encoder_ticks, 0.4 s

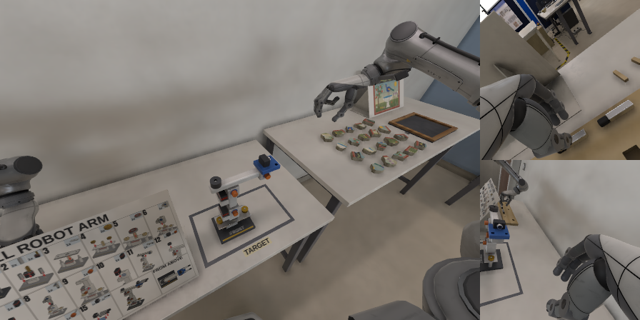R joints 67 84 -49 80 136 -79 -43, 621 -431 352, -9 25 -96, 50 85 18, 38, tips 14 23 134, 25 78 135, 7 77 136, -11 43 72. L joints 66 80 -85 91 119 -98 -145, 466 523 94, -5 -2 -100, 96 27 -5, 21, tips 16 -32 134, 25 -69 135, 7 -69 135, -11 -43 72. Torso joints 666. Base. Camera 138 -17 632, 74 -15 -66, -20 -98 0
2811,3003,1496,2955,3597,1151,1563,38,14,23,134,25,78,135,7,77,136,-11,43,72,2804,2962,1078,3081,3405,928,399,21,16,-32,134,25,-69,135,7,-69,135,-11,-43,72,666,0,0,2048

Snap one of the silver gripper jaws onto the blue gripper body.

2812,3003,1496,2955,3596,1150,1564,38,14,23,134,25,78,135,7,78,136,-11,43,71,2785,2938,1044,3060,3393,974,377,21,16,-32,135,26,-69,135,7,-69,136,-11,-43,72,665,0,0,2048
